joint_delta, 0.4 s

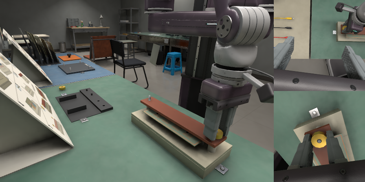R joints -49 62 23 58 0 36 166, 386 183 93, 0 1 -100, 89 -46 0, 29. L joints 63 -7 36 118 54 45 50, 301 379 352, 53 -23 -82, -40 -92 0, 94. Torso joints 888. Base. Camera 749 232 324, -73 -56 -39, -62 79 2

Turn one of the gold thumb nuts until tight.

R500503498497501505218514 L500501500500500500500500 B500500500
